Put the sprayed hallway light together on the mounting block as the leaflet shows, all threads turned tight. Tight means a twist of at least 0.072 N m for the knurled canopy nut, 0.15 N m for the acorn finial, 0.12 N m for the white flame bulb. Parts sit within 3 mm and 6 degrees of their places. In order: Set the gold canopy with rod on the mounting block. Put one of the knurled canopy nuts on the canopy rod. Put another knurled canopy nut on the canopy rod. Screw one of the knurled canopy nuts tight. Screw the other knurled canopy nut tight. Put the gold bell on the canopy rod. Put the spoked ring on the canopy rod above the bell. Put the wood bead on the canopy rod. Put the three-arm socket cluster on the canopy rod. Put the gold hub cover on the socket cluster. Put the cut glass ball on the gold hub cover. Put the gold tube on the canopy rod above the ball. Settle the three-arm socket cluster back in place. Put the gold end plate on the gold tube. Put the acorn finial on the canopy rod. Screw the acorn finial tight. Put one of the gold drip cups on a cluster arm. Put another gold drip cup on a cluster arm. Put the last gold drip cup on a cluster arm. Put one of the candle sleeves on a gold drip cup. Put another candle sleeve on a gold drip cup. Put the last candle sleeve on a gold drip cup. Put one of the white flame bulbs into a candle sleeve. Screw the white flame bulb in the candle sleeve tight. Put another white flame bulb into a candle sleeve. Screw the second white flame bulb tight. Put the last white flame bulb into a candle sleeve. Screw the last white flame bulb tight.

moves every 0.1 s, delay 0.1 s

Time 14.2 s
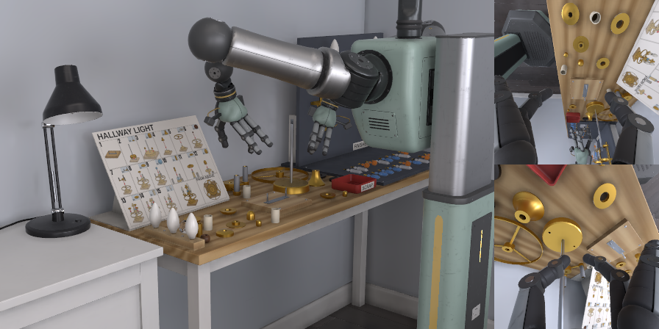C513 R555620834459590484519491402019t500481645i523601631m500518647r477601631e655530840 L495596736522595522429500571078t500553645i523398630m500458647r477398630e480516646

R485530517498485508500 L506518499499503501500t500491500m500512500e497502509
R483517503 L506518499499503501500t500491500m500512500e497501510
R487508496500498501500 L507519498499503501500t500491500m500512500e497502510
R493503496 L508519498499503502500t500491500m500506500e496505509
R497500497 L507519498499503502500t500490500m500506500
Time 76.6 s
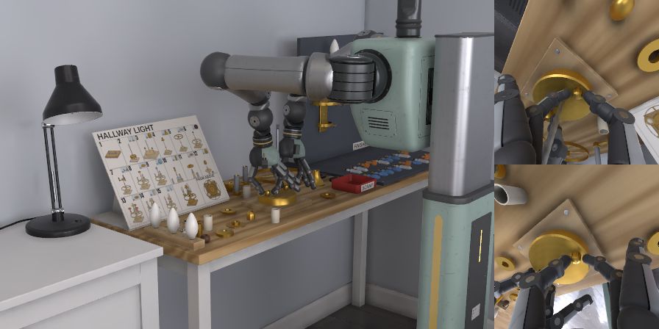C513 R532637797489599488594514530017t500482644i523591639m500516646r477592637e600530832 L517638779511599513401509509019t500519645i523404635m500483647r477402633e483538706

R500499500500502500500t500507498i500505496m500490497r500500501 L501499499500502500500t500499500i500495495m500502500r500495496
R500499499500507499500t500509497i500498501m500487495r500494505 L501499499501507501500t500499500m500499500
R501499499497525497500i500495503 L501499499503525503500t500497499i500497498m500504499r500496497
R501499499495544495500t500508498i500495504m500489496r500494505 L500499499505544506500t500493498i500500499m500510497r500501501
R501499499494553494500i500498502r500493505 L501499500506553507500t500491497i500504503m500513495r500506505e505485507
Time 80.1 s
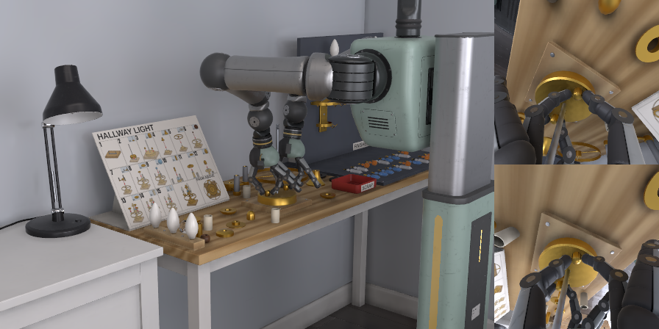C513 R532637797489599488597508476014t500483645i523599632m500514647r477602629e602535833 L517638779511599513403508523014t500517645i523398630m500486646r477398630e483539706

R501499499500501499500t500507497i500502498m500488495r500500501 Lt500499500m500501500
Rt500515493i500498501m500477488r500496504 L501499499500501500500t500490497i500502502m500512495r500501501
R500500499500501500500t500522489i500495504m500470482r500494505 Lt500482492i500506505m500523488r500504504
Rt500521490i500494505m500471484r500493505 L500499500500501500500t500477489m500529483r500508506
R501499499500501500500i500495503m500471484r500494505 L501499500i500506505r500507506
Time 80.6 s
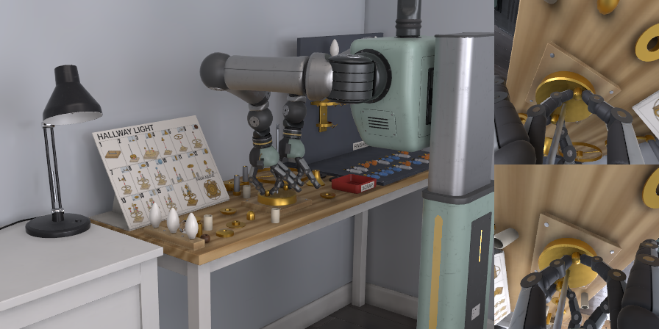C513 R532637797489599488596507474009t500485644i523594636m500512645r477598633e602535833 L517638779511599512403508524010t500516644i523401632m500488646r477400632e483539706

R501499499500503500500i500497502r500494505 L501499499501503501500i500506505m500529484r500506505
R501499499499509499500i500498502r500493505 L501499499501509502500i500507505r500507505e501495503
R501499499498515498500i500494503 L501499499502516502500i500507505
R501499499498518498500i500497502 L501499500502519502500i500506504
R501499499498520498500i500499500r500495503 L501499499502520503500i500506504r500504502
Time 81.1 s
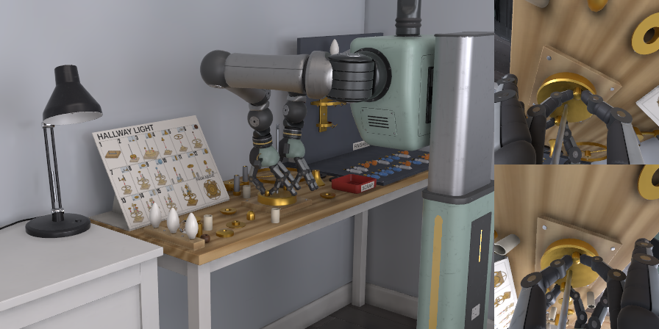C513 R532637797489599488591505459009t500485644i523586642m500512646r477589640e602536833 L517638779511599513409505540009t500515644i523410639m500488645r477411640e484536707

R501499499498520498500r500494503 L501499499502519503500r500504503
R501499499498520498500 L501499499502519503500r500505503
R501499499498519498500r500496502 L501499499502519502500
R501499499498519498500r500495502 L501499499502519502500r500499499
R501499499497519497500 L501499499502519503500i500499499r500500499e502493503
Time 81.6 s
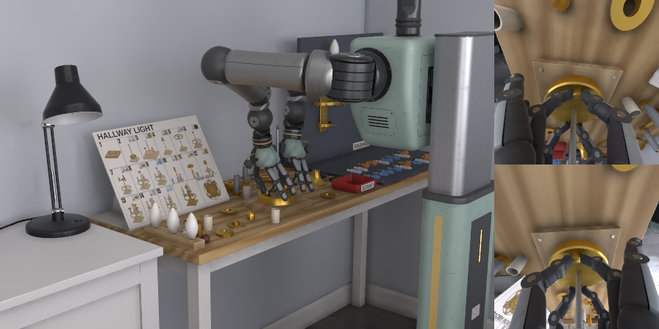C513 R532637797489599488573500432009t500485644i523583643m500512646r477583643e603539834 L517638779511599512426500567009t500515644i523415643m500488645r477416643e484534707

R501499499497519497500e499503499 L501499499502519503500
R501499499498515498500 L501499499502515502500i500500499r500503502
R501499499500509499500 L501499500502509501500i500502501r500505503
R501499499500506500500 L501499499501507501500i500504502r500505502
R501499499499506500500 L501499500501507501500i500505502r500501500
